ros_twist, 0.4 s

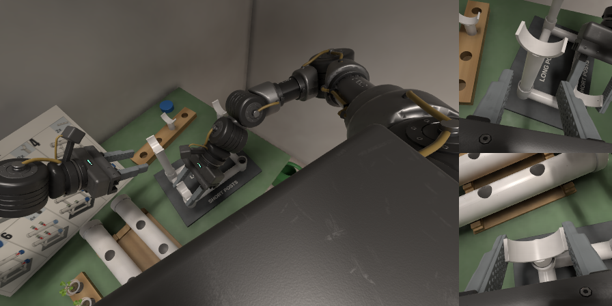R 348 -41 114, -7 75 -66, 100 10 1, 57. L 440 24 217, 20 -76 -62, -97 -26 0, 48. Base. Head -33 59. Camera 107 -37 662, 44 -28 -85, -54 -84 0

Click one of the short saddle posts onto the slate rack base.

right_twist: {linear: {x: 0.000, y: 0.000, z: 0.004}, angular: {x: 0.00, y: 0.00, z: 0.00}}
right_gripper: {position: 0.078}
left_twist: {linear: {x: 0.001, y: -0.001, z: -0.001}, angular: {x: 0.00, y: 0.00, z: 0.00}}
left_gripper: {position: 0.048}
cmd_vel: {linear: {x: 0.000, y: 0.000}, angular: {z: 0.000}}
head: {pan: 0.00, tilt: 0.00}
